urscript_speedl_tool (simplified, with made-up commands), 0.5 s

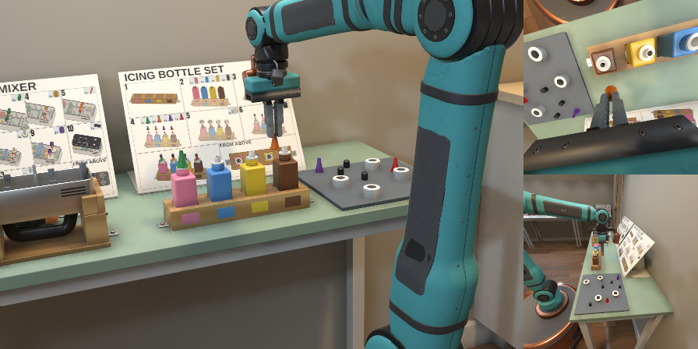R 14 354 1394, 1 100 0, -94 1 -35, 7. Camera 506, -1 31 95, 100 4 0

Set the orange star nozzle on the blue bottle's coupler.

speedl(in_tool([0.079, 0.212, -0.082, 0.00, 0.00, 0.00]), a=5)
rq_move(255)
